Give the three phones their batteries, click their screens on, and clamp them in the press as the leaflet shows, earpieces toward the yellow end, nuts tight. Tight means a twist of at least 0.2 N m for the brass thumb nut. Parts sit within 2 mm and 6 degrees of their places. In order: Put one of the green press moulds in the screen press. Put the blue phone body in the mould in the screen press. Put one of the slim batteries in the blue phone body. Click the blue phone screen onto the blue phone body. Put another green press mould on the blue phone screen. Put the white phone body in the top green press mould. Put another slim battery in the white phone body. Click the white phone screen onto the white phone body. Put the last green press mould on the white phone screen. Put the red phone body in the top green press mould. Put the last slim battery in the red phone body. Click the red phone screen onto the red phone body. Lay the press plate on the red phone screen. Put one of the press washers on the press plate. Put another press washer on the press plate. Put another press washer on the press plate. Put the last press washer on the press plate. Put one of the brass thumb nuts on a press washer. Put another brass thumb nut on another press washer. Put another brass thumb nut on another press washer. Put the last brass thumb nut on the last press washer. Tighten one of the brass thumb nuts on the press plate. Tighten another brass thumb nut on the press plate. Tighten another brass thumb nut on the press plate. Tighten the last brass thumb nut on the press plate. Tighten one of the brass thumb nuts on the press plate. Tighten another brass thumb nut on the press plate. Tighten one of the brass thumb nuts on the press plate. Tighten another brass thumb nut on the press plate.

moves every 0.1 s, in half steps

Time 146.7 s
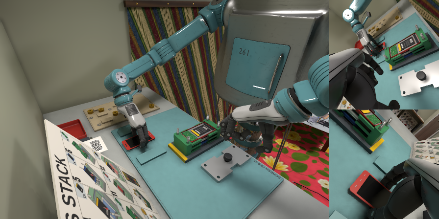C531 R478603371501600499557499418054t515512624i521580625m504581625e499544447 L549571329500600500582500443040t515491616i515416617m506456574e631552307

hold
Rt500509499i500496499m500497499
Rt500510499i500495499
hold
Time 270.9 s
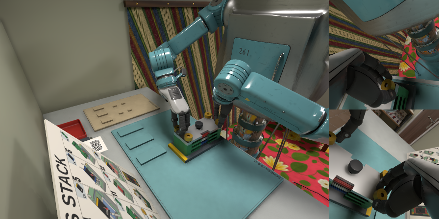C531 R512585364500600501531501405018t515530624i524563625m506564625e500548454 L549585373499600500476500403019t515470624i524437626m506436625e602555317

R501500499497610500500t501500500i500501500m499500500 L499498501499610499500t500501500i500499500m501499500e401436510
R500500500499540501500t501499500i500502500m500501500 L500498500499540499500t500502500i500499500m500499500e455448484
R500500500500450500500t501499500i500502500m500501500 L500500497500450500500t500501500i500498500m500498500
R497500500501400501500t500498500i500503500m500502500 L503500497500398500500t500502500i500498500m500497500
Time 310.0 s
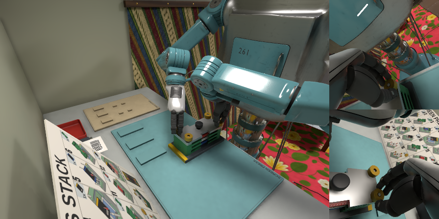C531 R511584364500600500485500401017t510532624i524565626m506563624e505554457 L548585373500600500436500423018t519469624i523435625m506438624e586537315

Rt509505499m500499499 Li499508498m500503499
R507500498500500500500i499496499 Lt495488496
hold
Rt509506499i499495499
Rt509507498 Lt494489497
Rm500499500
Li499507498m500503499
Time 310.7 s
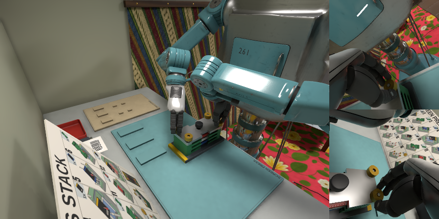C531 R511584364499600499485499401017t511531624i523565625m506562624e506555458 L548584373500600500436500423018t516470624i523435625m506438624e586537315

Rt509508499 L503500500
Rt510509498
Ri499495498m500499499
Lt496489496i500506498m500502499
R501500499500500500500t509507499m500499500
hold
Ri500496499
R506500500
Rt506507498i500497499 Lt496491497i499504499
Rt503503500i499499500 Lt498496499i500502500m500501500
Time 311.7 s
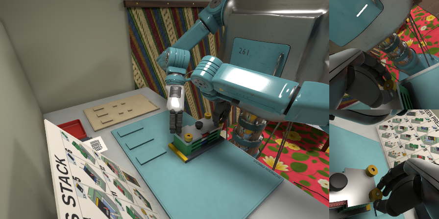C531 R511584364499600498484498401017t512531624i524565625m506561624e506555458 L548585373500600500436500423018t515470624i524436625m506437624e586537315

Rt500499500i499500500 Lt500501500i500499500m500499500
Rt500498500i499501500m500502500 Lt500501500i500499500
Rt501498500i500502500m500503500 Lt500501500i500498500m500498500
Rt501498500i500502500m500503500 Lt500502500i500498500m500498500
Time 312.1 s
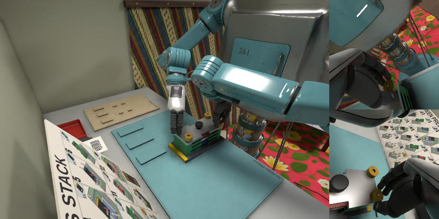C531 R511584364499600498485498401022t511528624i523567625m506563624e506555458 L549584373500600500435500424023t516472624i524434625m506435625e586537315

Rt501497500i500503500m500504500 Li500499500m500498500
Ri500501500m500502500
Rt501497500m500502501 Lm500498500
Rt502499500m500502501 Lt500501500i500499500
R500500500500496500500t502499500i501500500m500502501 L500500500500498500500m500498500
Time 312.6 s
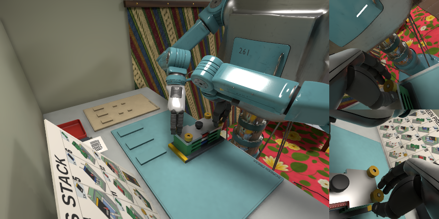C531 R512584364499600499485499401027t513525624i523568625m506567625e506555458 L548584373500600500435500424026t516474624i524433625m506433625e586537315

R504504501504462498500t502500500 L501500501500464500500t500502500i500498500
R510506501504418498500m500501500 L503504500500420500500m500499501
R508504500503394497500t501500500i500501500m500501500 L503504497501394501500
R501502501501388499500 L501502499501388501500
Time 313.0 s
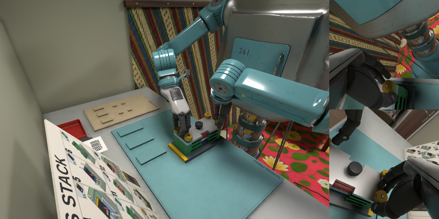C531 R513585364500600502542502409028t515525624i524568625m506568625e501549455 L549585373500600499488499401029t515475624i524431625m506431625e597540309

R499500501499386499500 L501500501501386501500
R501500501498388496500t500502500i500499500m501500500 L501498501501390501500t500500501m501502500
R506500500500420497500t500505500i500493500m501502501 L497496500501422501500t500494501i500506501m500505500
R506500500501462499500i500491500m501503501 L494498500501464501500t500494500i500505501m499500500
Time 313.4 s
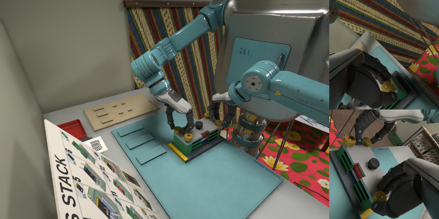C531 R513585364501600500589500454024t515527625i524565625m506567625e500542442 L549585373500600500551500414024t516473625i524434626m507435626e612543304

Rt501500500i500495500 Lt500491498i499502499m499504498
R501500501501502501500t500502500i500499500m500499500 L500502500500502500500t501483494i499505497m499508496
R503500500501512501500t501512497i499497498m500494498 L501500501500512500500t502473489i498510496m499513495
R500502500500522500500t502521494i499492497m499490497 L499500501500522500500m499512495
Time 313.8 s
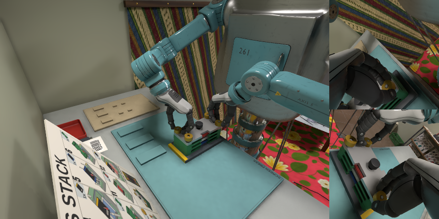C531 R513585364500600501587501451019t515528624i523561624m507565624e500542441 L549585373500600500548500412017t517469624i523437624m505436624e612543304

R500500500500532500500t503528490i498490496m499489496 L499500501500534500500t502474489i499511497m500515494
R503500500500540500500t504528489i498489496m499489496 L499498501500542500500
R501500499500546500500t505529488i498488496m500488495 L500498503500548500500t499474489
R503500497500550500500i498489496 L502500504500552500500i498512496
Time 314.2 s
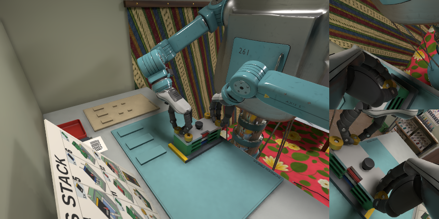C531 R513585365501600502569501428015t515532623i523558624m507565625e499544448 L548585373500600500520500402016t520469623i524437624m506438624e607542305

R501500496499550501500t504527489 L503500503500550500500
R498500496499546501500 L503498503501546499500
R498500496500532500500 L503498503501532499500t495474489
R497500494500516500500t507525490i499493497m498487494
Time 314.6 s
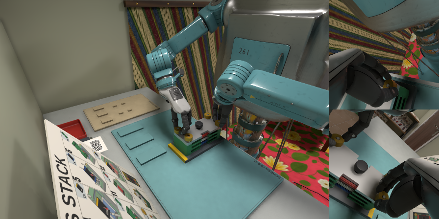C531 R514585365501600501548500412014t511532623i523557624m508566625e500547454 L548585373500600500494500400016t522469623i523437624m506439624e601541307

L506498503500506500500t493474489m500512495
hold
Rt508524491i499495498m498487494
L500500500500500500500t492474489
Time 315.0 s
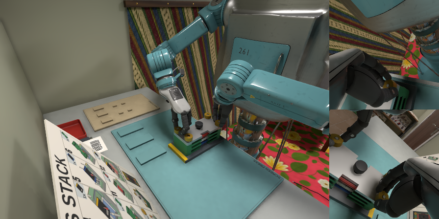C531 R514585365501600501548500412014t512532623i523557623m507566625e500547455 L548585373499600500494500400016t521469623i523437624m506439625e601541307

hold
hold
Lt491474489
R494500495501498501500t501514495i499497499m499491497 L500500500500498497500t496482494i499508498m500509496
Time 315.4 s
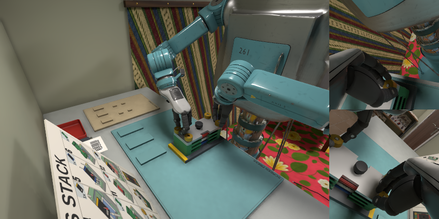C531 R514585365501600501548500412011t518535623i523556623m507565625e500547454 L548585373499600500495500400016t520469624i523437624m506439625e601541307

R490498493500482503500t500504499i500499500m500498499 L501500501500484497500t498495498i500502499m500503499
R485498492499462504500t499499500i500501500m500501500 L503500503499466499500t500501500i500499500m500499500
R487498494500446503500t498498500i500501500m500502500 L504500501500448500500t500501500i500498500m500498500
R490500493500438503500t497498500i499500499m500503500 L503500500500438500500t501500500i500497500m500498500
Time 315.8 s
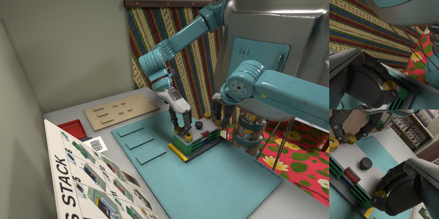C531 R512585364500600501572500430016t520532623i524561625m506566625e499545450 L549585373500600500523500403021t520472624i523435624m506437625e606541305

R493500493500442503500t497498500i499500499m501504500 L501500501501440499500t501500499i500497500m500498500
R496500496500452500500t496504500i499499500m500499500 L500500500501450501500t495501500i500501501m501499500
R496500496500470500500t498516495i499493498m500493498 L499500499501468501500t495502501i500504501
R496500496501486501500t500527490i498487496m499486495 L499500499500486500500t496501501i500500501
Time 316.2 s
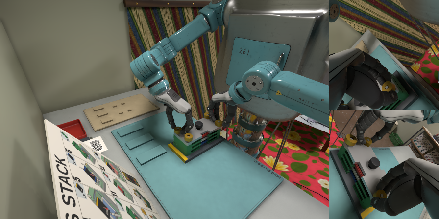C531 R512585364500600500589500454017t520532624i524563625m506566625e500542441 L549585374500600500552500414023t516474624i524436625m507435625e612544304

R497500497500498503500t500529488i497485495m499486494 L499502499500498500500t499488497i500502498m499506498
R497500497499504501500t499527489 L499502499500506500500t502477492i499506497m499511496
R497498497500514500500m500487495 L499502499500516500500t503471489i498511496m499514494
R496498496500526500500 L497500500500526500500t502474490i499509497m499515494
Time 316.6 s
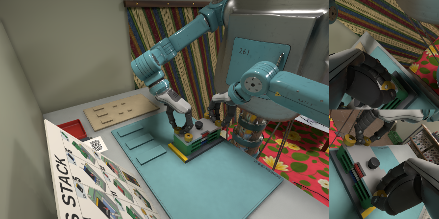C531 R512585364500600501586501448015t520533624i523562625m506565624e500542442 L549585373500600500545500411017t517469623i523438624m506436625e612543304

R497500494499538501500 L497500500500536500500t501474490i499509497m499516493
R497500494499546501500 L497500500500544500500
R497500494497550500500 L497498500500550500500t499474490
R494500495497552500500 L497500500500552500500m500514494
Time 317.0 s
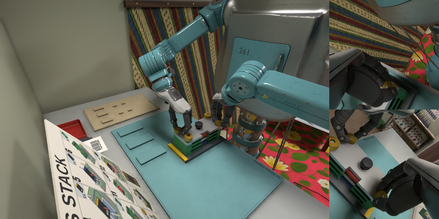C531 R513585364500600501565501424015t516533624i523560624m507566625e499545449 L549585373500600500515500401015t521468623i523439623m505438624e606541305

R493500493499552501500t503526489i499490496 L499500501500550500500
R493500493499546501500t506525490i499491497m498487495 L499500501500544500500t493475489
R491498492499530501500 L500500500501528499500
Rt508524490i498493497 Lt489475490i499509497
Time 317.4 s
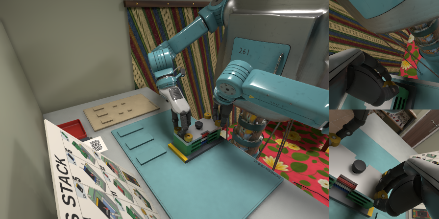C531 R513585364500600501544501410015t514533624i524559624m506567625e500547454 L549585373499600501491500400013t524467623i523438624m504439624e600540307

Rt509524490i498493497
Lt488476490
Rt506517494i498495498m500491496 Lt492483494i499507498m501509496
R493492493t501505499i499498500m500497499 Lt497495499i500502500m500503499
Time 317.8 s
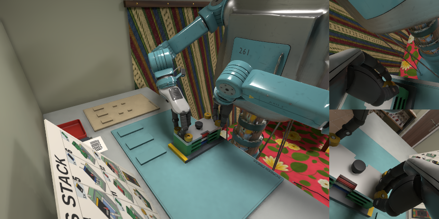C531 R513585364500600501544501410015t515532624i524559624m507567625e500547454 L549585373500600501491501400014t524468623i523438624m504439624e600540307

R493488493t499499500i500501500m500501500 Lt500501500i500499500m500499500
R493480493 Lt500501500i500499500m500498500
R493476496 Lt499501500i500498500m500498500
R496478499 L500500500t499502500i500497500m500498500
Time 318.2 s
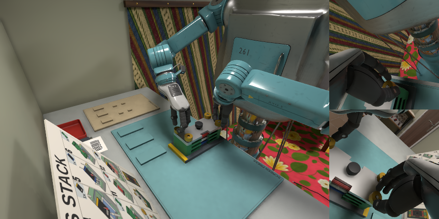C531 R512581363499600500543501410018t514531624i525560624m506567625e499546454 L549585373500600501490501401018t525470624i524436624m504437625e600540307

R499482501t500495500i500505501m500503500 Lt499503500i500496500m500496500
Rt501493500i500508501 Lt499504500i500498500
R500496500m500501500 Lt499502500i500501500m500498500
Ri499504500 Lt497502500i500501500m501498500
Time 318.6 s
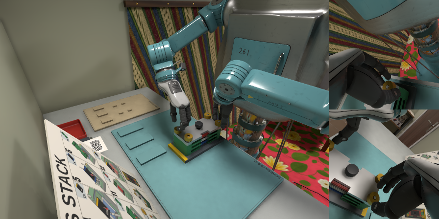C531 R512579364499600500543501410029t515525624i524568625m506570625e499545454 L549585373500600501490501401024t524473624i524434624m504434625e600540307

Ri499502500 Lt494502501i500499501
Lt493502501i500497501m502498501
Lm501498501
Lt497501500
Lt498501500i500499500
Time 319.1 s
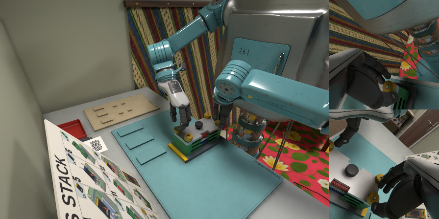C531 R512579364499600500543501410030t515524624i524569625m506569625e499545454 L549585373500600501490501401029t516475624i524432625m506431625e600540307

hold
Lt499500500
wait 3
L497502500
hold
hold
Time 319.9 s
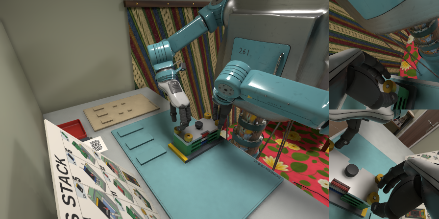C531 R512579364499600500543501410030t515524624i524569625m506569625e499545454 L548585373500600501490501401030t515476624i524431625m506431625e599540308

R500500500500494500500i500501500m500501500
R500502500500464500500
R500502500499432499500
R500500500499414499500
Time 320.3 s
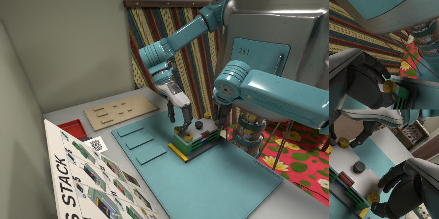C531 R512580364500600500570500429030t515524624i524570625m506570625e498543450 L548585373500600501490501401030t515476624i524431625m506431625e599540308

R500500500500418500500
R501506499500448500500
R500514500500480500500
R499520501
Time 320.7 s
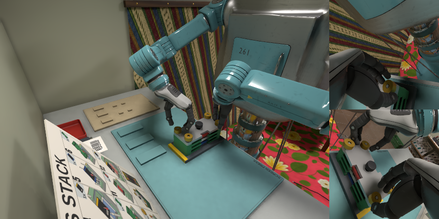C531 R512582364500600500589500454031t515524624i524570625m506570625e499540441 L548585373500600501490501401030t515476624i524431625m506431625e599540308

R500522500
R501518499
R500512500t500501500i500499500m500497500
R497508500500498500500t500507500i500493500m500492500
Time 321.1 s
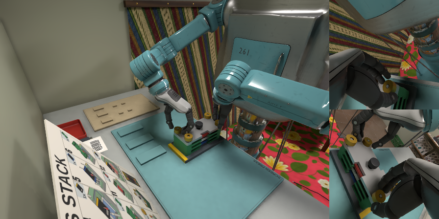C531 R512585364500600500589500454029t515525624i524569625m506568625e500541441 L548585373500600501490501401030t515476624i524431625m506431625e599540308

Rt500503500i500497500m500498500
Rt501508499i500497500m500497499
R500498500501504501500t502515496i499495498m500494497
R500498500500514500500t502519494i499492497m499491496
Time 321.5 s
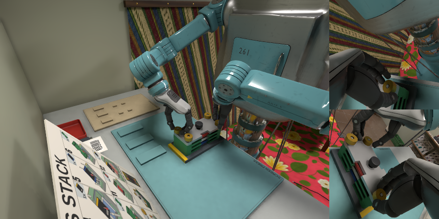C531 R512585364500600500588500453019t515531623i523565625m507565625e500541441 L548585373500600501490501401030t515476624i524431625m506431625e599540308

R501500499500524500500
R503498500500538500500t502519494i499490498m499489497
R501498499500546500500t503520493m500489496
R501498499499552499500t505523491i498489497m500488495e496510543
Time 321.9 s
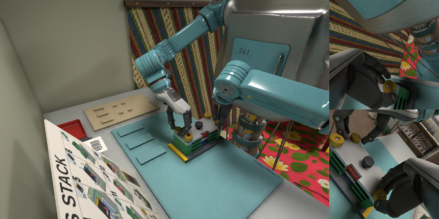C531 R512585364500600500572500430017t512531623i524563625m507564625e500544447 L548585373500600501490501401030t515476624i524431625m506431625e599540308

R500500497500554500500t507527489i498489496m499486494
R500500497500552500500
R500498497499546501500t511527490
R497498497499530501500i498491497
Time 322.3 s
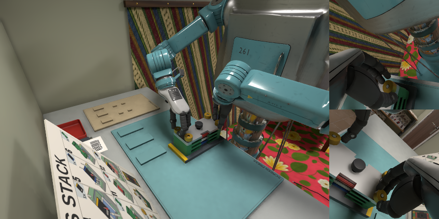C531 R513585364500600500544500410015t507532623i524561624m506564625e500546454 L549585373500600501490501401030t515476624i524431625m506431625e599540308

Rt515527489
hold
Rt516525490
Rt512519494i498493498m500490496
Rt504506499i499497499m500496499
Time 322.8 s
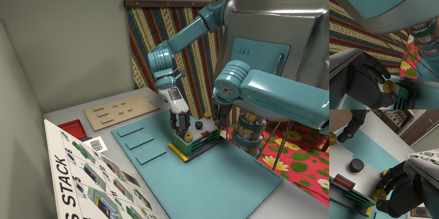C531 R512585364500600500542500409015t509533623i525563625m506563625e500546455 L548585373500600501490501401030t515476624i524431625m506431625e599540308

Rt498499500i500499500m500501500
Ri500500499m500502500
Rt500499500i500501500m500503500
R500500500t500498500i500502500m500503500
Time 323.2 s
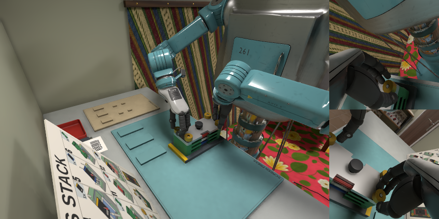C531 R512585363500600500542500409019t507530623i525564624m506565625e500546455 L548585373500600501490501401030t515476624i524431625m506431625e599540308

Rt502495500i500505500m500505500
Rt505494500i499506500m500503500
Rt506496501i499503501
Rt505498501i499501501
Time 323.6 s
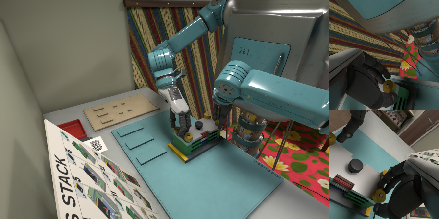C531 R512585363500600500542500409029t511525623i525569625m506569625e500546455 L548585373500600501490501401030t515476624i524431625m506431625e599540308

Rt504500501
hold
Rm501500500
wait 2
R500482500500494500500t500499500i500501500 L501480499499494499500t500501500i500499500
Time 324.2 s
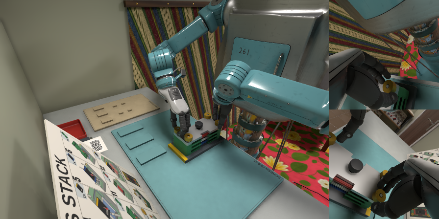C531 R512585363500600500542500409029t515525624i524569626m507569625e500546455 L548585373500600501490501401030t515476624i524431625m506431625e599540308

R502464507500482500500 L500464494499484499500
R503466530500462500500 L497466470499462501500
R506480556501442499500 L493478445500442500500
R513490569501432499500 L488490430501434501500
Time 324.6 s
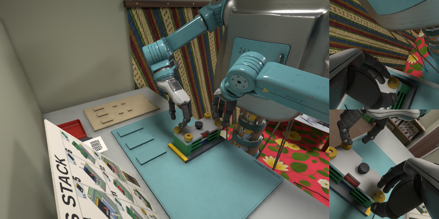C531 R513579370500600500564500423030t515524624i524570626m507569625e497543456 L548579367500600500516500401031t515476624i524430625m506431625e606537303

R519496571500430500500 L478498429501432501500
R533500565500430500500 L466500437500432500500e544488481
R548502554501428499500 L452500446500432500500e521490489
R563504538503428500500 L437500462500432500500
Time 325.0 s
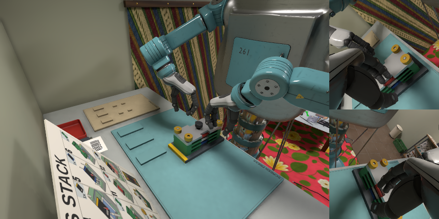C531 R519579383500600499593500464031t515524624i524570626m507569625e496542458 L541578354500600500561500421031t515476624i524430625m506431625e616535299

R570504521503428500500 L430502479500430500500
R574504505503430500500 L425502497499430501500
R573504494501432499500 L427504509499434501500
R562504489501444499500 L437502513499444501500
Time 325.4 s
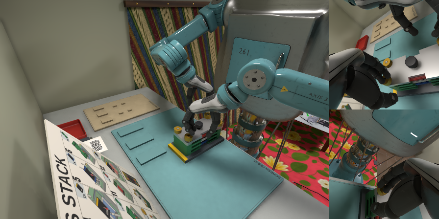C531 R534579385500600500599500515031t515524624i524570626m507569625e499543446 L526579351501600500592500460031t515476624i524430625m506431625e608539303

R546502488500456500500 L454502512499456501500
R525500493500476500500 L475502510499476501500
R510500498500492500500
L499500501
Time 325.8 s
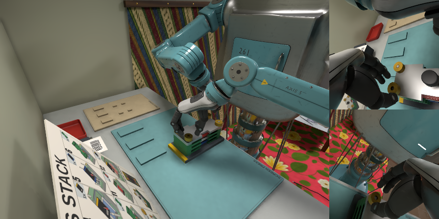C531 R541580384500600500594500535031t515524624i524570626m507569625e502542438 L520579353500600500598500480031t515476624i524430625m506431625e603542307

L499500501500500500500
hold
R500502500 L500502500
R500508500 L500508500
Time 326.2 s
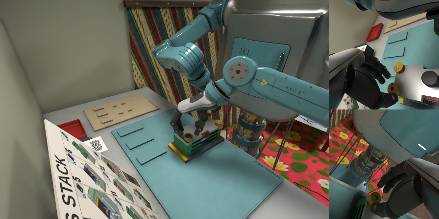C531 R541580384500600500594500535031t515524624i524570626m507569625e502543438 L520580353500600500598500480031t515476624i524430625m506431625e603542307

R500516500 L500516500
R500518500 L500518500
R500518500 L500518500
R499516499 L500516500
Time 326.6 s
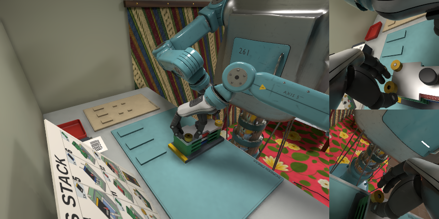C531 R541583384500600500594500535031t515524624i524570626m507569625e502544439 L520583353500600500598500480031t515476624i524430625m506431625e603543307

R499510499t501503500i500496500m500498501 L500512500t500497500i500502500m501503500
R500504500t501506500i500494500m500496501 Lt500495500i500504500m501505500
Ri500494500m500495500 Lt500495500m500505500
Rt500502500i499498500m500498500 Lt500495500i500504500m500504500
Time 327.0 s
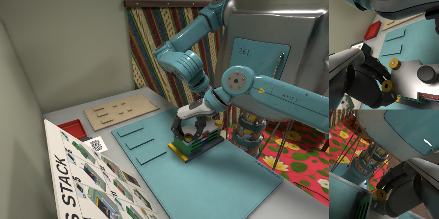C531 R541585384500600500594500535022t515528624i524565626m507566626e503544439 L520585353500600500598500480024t515473624i524433625m507435626e604544308

Rt500504499i499497499m500497499 Lt500501500i500504500
Rt501510497i499495498m499495498 L500500500t500492498i500502499m500505498
Rt501514496i499493498m499493497 Lt501483495i499505498m499508496
Rt501512496 Lt502480494i499506498m499509496
R500500500500506500500t501514496i499492498m500492497 L500500500500506500500t501482494
